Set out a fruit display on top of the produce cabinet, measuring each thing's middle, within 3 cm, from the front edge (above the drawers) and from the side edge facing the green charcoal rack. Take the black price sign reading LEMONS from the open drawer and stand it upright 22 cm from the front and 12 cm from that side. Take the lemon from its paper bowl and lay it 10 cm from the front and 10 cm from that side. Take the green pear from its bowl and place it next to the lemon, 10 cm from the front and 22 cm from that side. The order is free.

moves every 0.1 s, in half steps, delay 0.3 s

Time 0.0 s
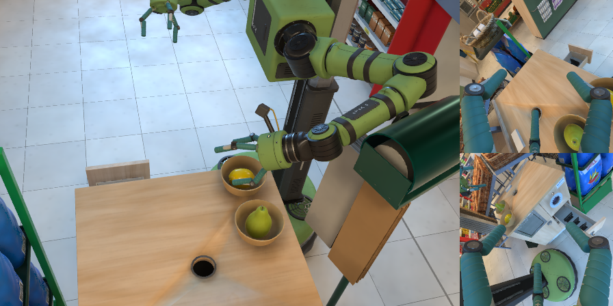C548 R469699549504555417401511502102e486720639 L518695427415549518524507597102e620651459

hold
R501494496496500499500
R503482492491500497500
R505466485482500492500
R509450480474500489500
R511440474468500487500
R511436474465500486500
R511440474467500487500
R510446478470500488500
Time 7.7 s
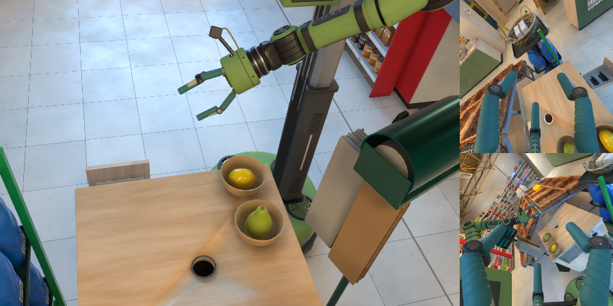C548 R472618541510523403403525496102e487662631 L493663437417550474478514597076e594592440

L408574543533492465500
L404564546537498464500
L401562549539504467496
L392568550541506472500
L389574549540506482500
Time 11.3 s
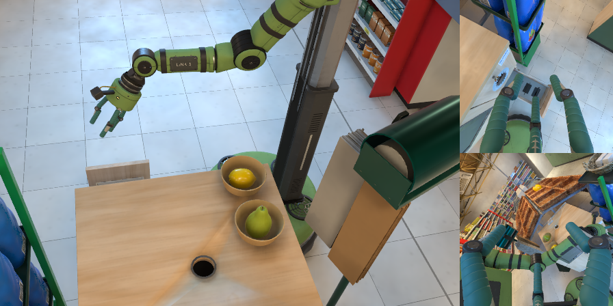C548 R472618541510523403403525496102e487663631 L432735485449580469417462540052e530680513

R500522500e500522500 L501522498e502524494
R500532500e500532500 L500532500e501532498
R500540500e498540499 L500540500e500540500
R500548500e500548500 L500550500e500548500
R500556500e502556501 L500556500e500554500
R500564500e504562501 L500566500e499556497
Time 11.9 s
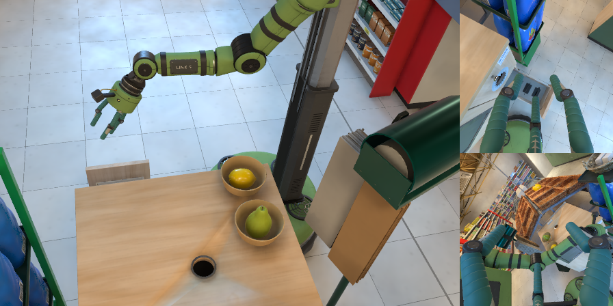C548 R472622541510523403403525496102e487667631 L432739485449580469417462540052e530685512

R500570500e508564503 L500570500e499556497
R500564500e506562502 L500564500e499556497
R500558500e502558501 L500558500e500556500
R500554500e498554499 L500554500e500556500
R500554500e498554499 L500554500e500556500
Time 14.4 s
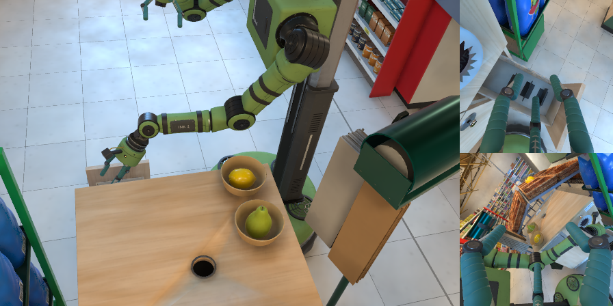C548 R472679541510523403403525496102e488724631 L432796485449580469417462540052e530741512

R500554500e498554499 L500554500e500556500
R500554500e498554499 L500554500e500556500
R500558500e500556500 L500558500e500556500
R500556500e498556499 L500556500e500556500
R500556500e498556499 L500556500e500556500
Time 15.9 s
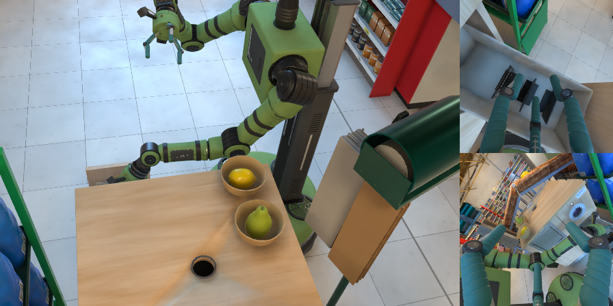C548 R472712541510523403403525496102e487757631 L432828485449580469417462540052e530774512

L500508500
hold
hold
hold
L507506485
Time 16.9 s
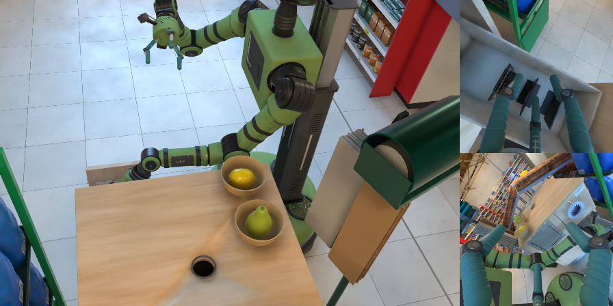C548 R472715541510523403403525496102e487760631 L433833483449580469417462540052e532778510

L523550436
L518556453
L511560474
L506556487500500500497
L503550497
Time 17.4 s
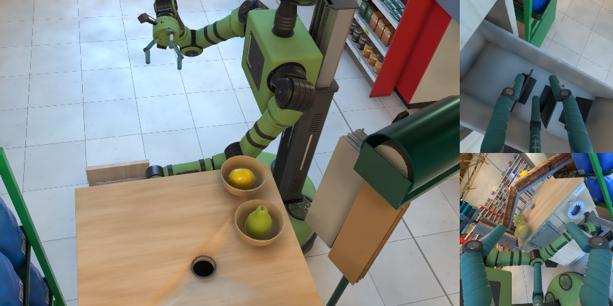C548 R472715541510523403403525496102e487760631 L439841469449580470417462540049e535780501

L503540499
L500526500
hold
hold
hold
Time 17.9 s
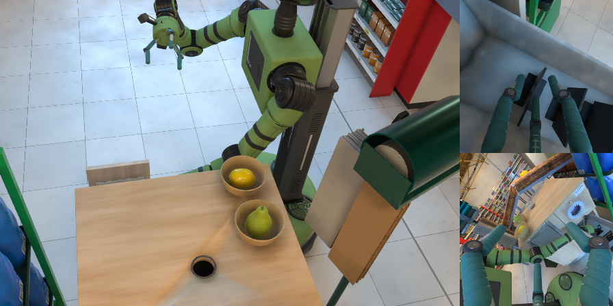C548 R472715541510523403403525496102e487760631 L440851466448580470417462540046e532778499

hold
L500500500500500500460
L500500500500500500460
L500500500500500500460
L500500500500500500478
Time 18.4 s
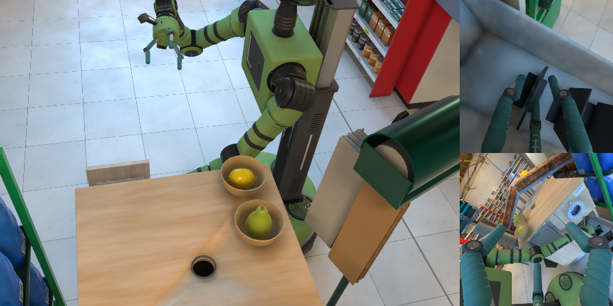C548 R472715541510523403403525496102e487760631 L440852466448580470417462541042e531778499

hold
hold
L502494501
L502478501
L499454502e518512515
L496428505
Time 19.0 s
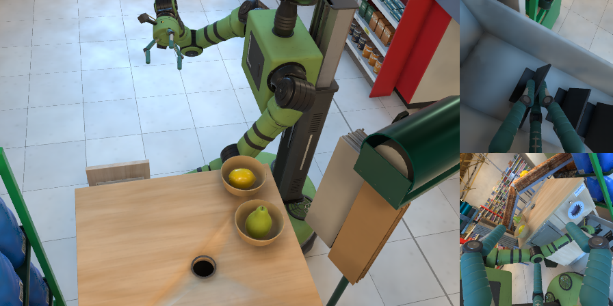C548 R472715541510523403403525496102e487760631 L440852466448580470417462541008e531778499

L496408513
L495398521
L492394529
L490400535
L490410535
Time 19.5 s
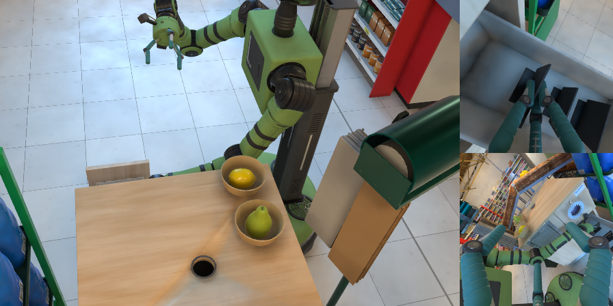C548 R472715541510523403403525496102e487760631 L440841467448580470417462541008e536780502

L491424533e491496527
L493438527
L493452521
L496468513
hold
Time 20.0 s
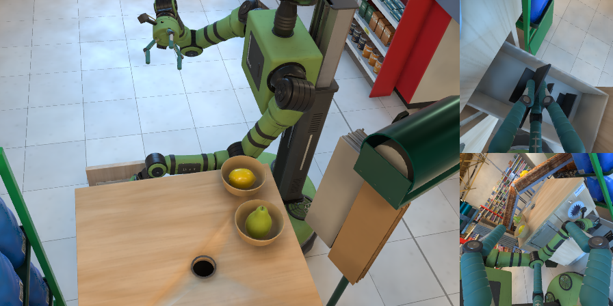C548 R472715541510523403403525496102e487760631 L438822474448580470417462541008e536780507

hold
hold
hold
R500498500 L500498500
R500494500e500492500 L500492500e499492502
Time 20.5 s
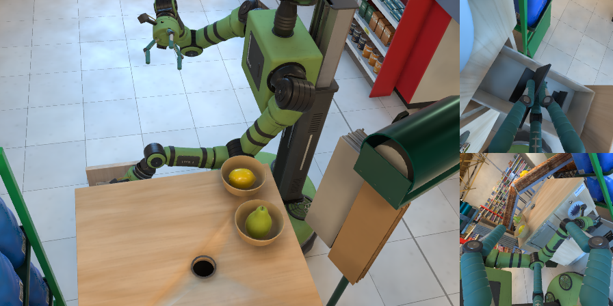C548 R472715541510523403403525496102e487760631 L437817476449580470417462541008e535780508

R500484500e500484500 L500484500e499484502
R500474500e500474500 L500472500e500472500
R500464500e500464500 L500462500e500462500
R500454500e500454500 L500452500e500454500
R500444500e496444499 L500444500e500448500
R500434500e492438497 L500436500e498444499
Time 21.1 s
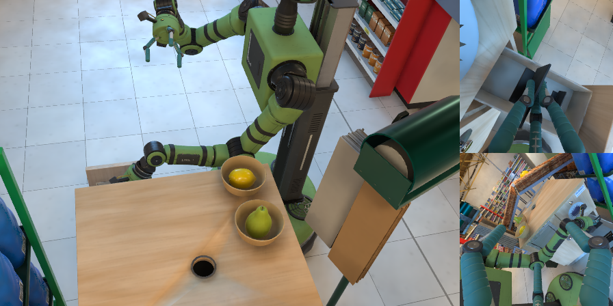C548 R472712541510523403403525496102e487756631 L437813476448580470417462541008e535777508

R500434500e494438498 L500434500e498444499
R500436500e494438498 L500436500e498444499
R500444500e500444500 L500444500e500444500
R500442500e500442500 L500444500e500444500
R500442500e500442500 L500444500e500442500
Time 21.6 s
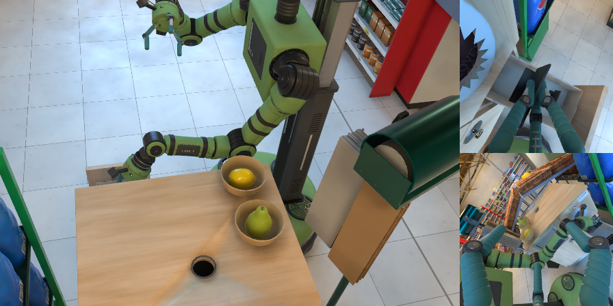C548 R472699541510523403403525496102e486745630 L437801476448580470417462541008e534766508

R502444501e502444501 L500444500e500442500
R502444501e500444500 L500442500e500442500
R502446501e502446501 L500446500e500444500
R500442500e498442499 L500442500e500444500
R500444500e500444500 L500444500e500444500
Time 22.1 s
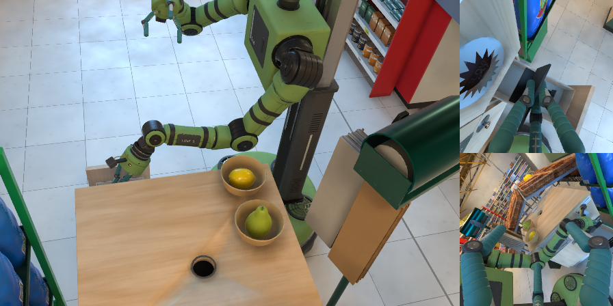C548 R472688541510523403403525496102e486733630 L437790476448580470417462541008e534755508

R500444500e500444500 L502444501e500444500
R500446500e502446501 L502446501e502444501
R500444500e500444500 L502444501e500444500
R500444500e500444500 L500444500e500444500
R500444500e500444500 L500444500e500444500
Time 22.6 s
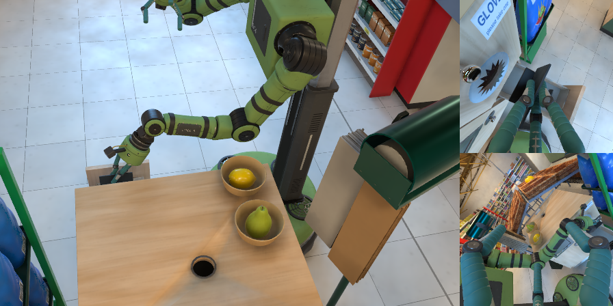C548 R472677541510523403403525496102e486722630 L437779476449580470417462541008e534744508

R500444500e500442500 L500442500e500444500
R500444500e500444500 L500444500e500444500
R500446500e502446501 L500446500e500444500
R500446500e500444500 L500446500e500444500
R500444500e500444500 L500444500e500444500
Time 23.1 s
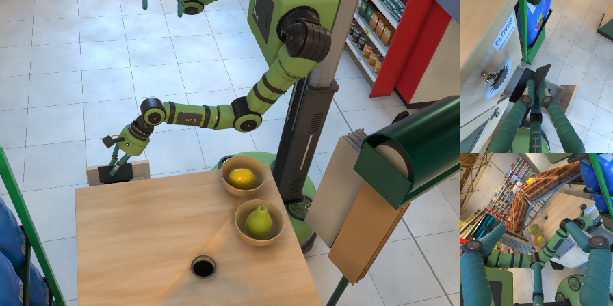C548 R472666541510523403403525496102e486711630 L437768476448580470417462541008e534732508

R500444500e500444500 L500444500e500444500
R500444500e500444500 L500444500e500444500
R500444500e500444500 L500444500e500444500
R500444500e500444500 L500444500e500444500
R500444500e500444500 L500444500e500444500
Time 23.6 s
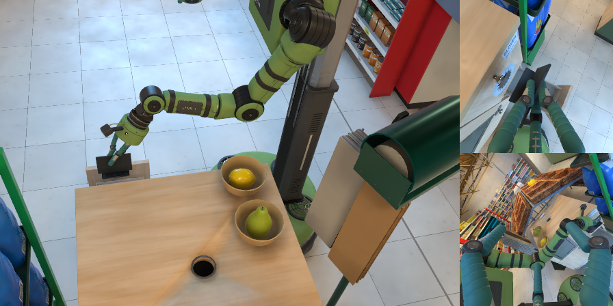C548 R472655541510523403403525496102e486700630 L437757476449580470417462541008e534721508

R500446500e500444500 L500444500e500444500
R500446500e500446500 L500444500e500444500
R500448500e503446499 L500446500e500444500
R500450500e504450499 L500450500e500444500
R500458500e508454501 L500460500e502446501
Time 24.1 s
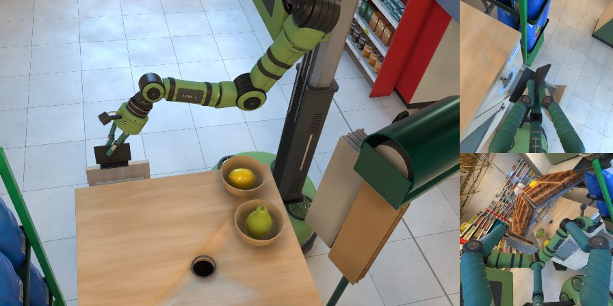C548 R472644541510523403403525496102e486689630 L437746476449580470417462541008e534710508

R500468500e506464502 L500470500e502458501
R500480500e504476501 L500480500e502474501
hold
hold
hold
